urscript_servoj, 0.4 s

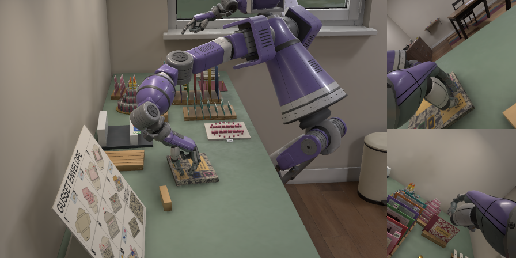R joints 152 56 -111 118 81 -32 30, 541 -79 272, 25 24 -94, 68 64 35, 0, tips 33 78 94, 28 110 121, 5 40 64, -10 38 59. L joints 103 72 127 42 -138 -91 117, -39 683 38, -6 -6 -100, 69 72 -9, 12, tips 15 -33 125, 24 -60 126, 6 -60 125, -10 -40 66. Torso joints 339. Base. Camera -923 1726 730, 59 -72 -37, -78 -63 -1
servoj([2.6517, 0.9756, -1.9366, 2.0659, 1.4102, -0.5628, 0.5298]) # right
rq_move(255) # right
set_thumb([0.033, 0.078, 0.094]) # right
set_index([0.028, 0.110, 0.121]) # right
set_middle([0.005, 0.040, 0.064]) # right
set_ring([-0.010, 0.038, 0.059]) # right
servoj([1.8014, 1.2545, 2.2147, 0.7411, -2.4147, -1.5889, 2.0410]) # left
rq_move(223) # left
set_thumb([0.015, -0.033, 0.125]) # left
set_index([0.024, -0.060, 0.126]) # left
set_middle([0.006, -0.060, 0.125]) # left
set_ring([-0.010, -0.040, 0.066]) # left
set_torso([0.339])
set_base([0.000, 0.000, 0.0000])

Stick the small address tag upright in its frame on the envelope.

servoj([2.6523, 0.9760, -1.9365, 2.0672, 1.4091, -0.5630, 0.5312]) # right
set_thumb([0.033, 0.078, 0.095]) # right
set_index([0.028, 0.109, 0.122]) # right
servoj([1.8915, 1.1099, 2.0769, 0.9371, -2.3426, -1.5536, 1.9968]) # left
rq_move(224) # left
set_thumb([0.015, -0.033, 0.124]) # left
set_index([0.024, -0.060, 0.125]) # left
set_middle([0.006, -0.061, 0.125]) # left
set_base([0.000, 0.000, -0.0005])
